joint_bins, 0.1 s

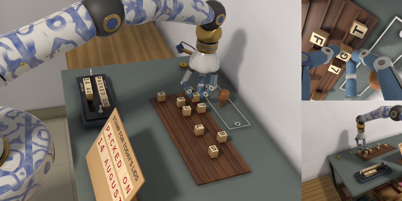R joints -15 68 4 41 -4 71 15, 674 188 853, -1 0 -100, 100 5 -1, 16, tips 0 -30 147, 7 3 147, -9 4 147. Torso joints 526. Base. Camera 270 -631 1499, 23 76 -61, 96 -27 3

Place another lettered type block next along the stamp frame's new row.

127 119 129 137 127 128 124 1 128 128 128 128 128 128 128 128 128 128 128 128 128
